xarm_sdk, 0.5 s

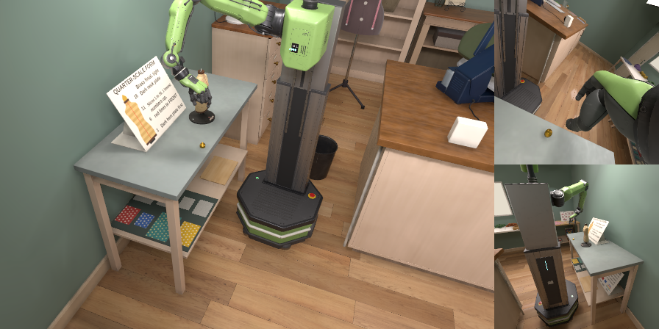R 404 -319 1009, -6 9 -99, -4 99 10, 30, tips 15 16 124, 15 78 125, 6 43 74, -10 40 66. Base. Camera 1602 342 1811, -73 -26 -64, -39 92 6
arm.set_servo_cartesian([403.5, -318.8, 1009.1, 174.5, -3.5, -177.6])
arm.set_gripper_position(265)
arm.move_thumb(15.2, 15.7, 124.2)
arm.move_index(15.1, 77.8, 125.3)
arm.move_middle(6.4, 43.5, 74.3)
arm.move_ring(-9.7, 40.0, 65.8)
base.move(0.0, 0.0, 0.0)

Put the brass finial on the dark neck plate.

arm.set_servo_cartesian([404.0, -318.0, 955.0, 174.0, -3.7, -177.5])
arm.set_gripper_position(267)
arm.move_thumb(15.2, 15.6, 124.2)
arm.move_index(15.4, 78.2, 125.6)
arm.move_middle(6.4, 43.5, 74.4)
arm.move_ring(-9.7, 40.1, 65.6)
